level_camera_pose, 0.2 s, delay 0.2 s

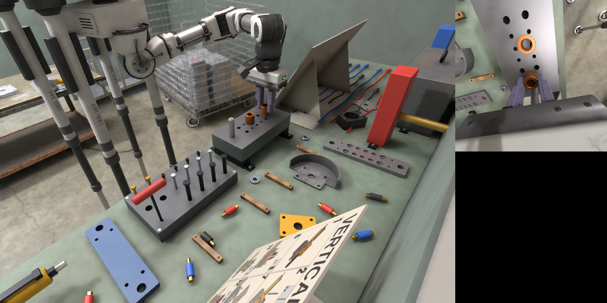R 98 387 707, 0 100 0, -73 0 69, 27. Base. Camera 1343, -3 62 78, 100 5 0
R525597427500600500427500569027 B500500500

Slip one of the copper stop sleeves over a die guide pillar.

R527579429500600500427500569022
